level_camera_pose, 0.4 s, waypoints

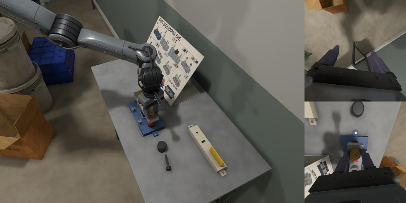R -8 698 535, 0 100 0, -80 0 -60, 38. L -628 605 1081, 0 100 0, 45 0 89, 94. Base. Camera 818, 0 76 65, 100 1 0
R498675384500600500420500440038 L343651520500600500545500589094 B500500500

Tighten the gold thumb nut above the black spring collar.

R498675384500600500466500406038
